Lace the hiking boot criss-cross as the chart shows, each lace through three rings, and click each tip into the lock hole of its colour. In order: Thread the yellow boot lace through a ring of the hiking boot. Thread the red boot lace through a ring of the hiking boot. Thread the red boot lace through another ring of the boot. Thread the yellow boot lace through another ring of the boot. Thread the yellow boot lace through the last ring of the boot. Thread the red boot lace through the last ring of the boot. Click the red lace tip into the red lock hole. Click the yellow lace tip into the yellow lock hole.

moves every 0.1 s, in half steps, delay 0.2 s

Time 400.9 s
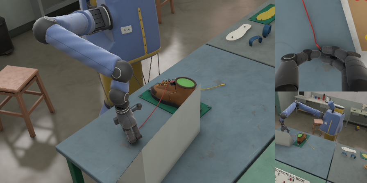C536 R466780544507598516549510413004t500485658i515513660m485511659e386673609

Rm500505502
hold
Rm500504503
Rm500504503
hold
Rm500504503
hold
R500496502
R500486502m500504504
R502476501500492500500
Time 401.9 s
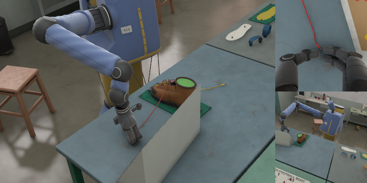C536 R466780544507599516549510413007t500485658i515514660m485514659e386672609

R505472503496474499500m500499500e520480505
R509474502493456496500m500497498e522474507
R510474500490442494500
R512478497490434494500m500498498
R512484497491432496500
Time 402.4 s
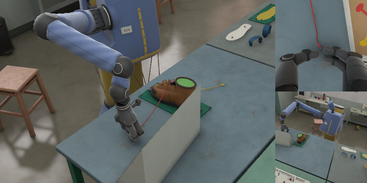C536 R468775543506599514568506427008t500484658i515514660m485515661e389666611

R512488497489432499500e529474507
R512490499489430499500e525476508
R512492499491430498500e514498499
R512498497491432498500e509506496
R510502498493444498500
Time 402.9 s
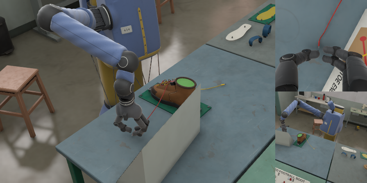C536 R471772542503600508599499484007t500484658i515514660m485514660e394660614

R506496501496470499500
hold
hold
R501498504500500500500
R499504513500498500500
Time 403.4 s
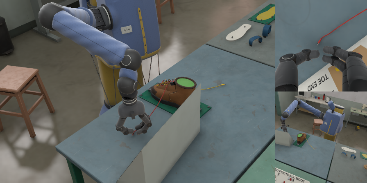C536 R472772541502600505599497517007t500484658i515514660m485514660e395659614

R493516539500494500500
R487526555500492500500e448528496
R489524548498494500500e452538491
R493522531500496500500
R498520515
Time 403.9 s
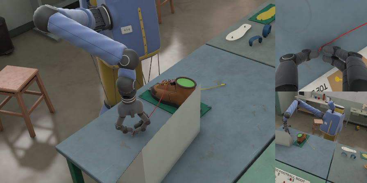C536 R470777550502600504598497522007t500484658i515514660m485514660e386663614

R502514508
R501506504
hold
Rt500500501
hold
Rt500504501i500495501m500496501
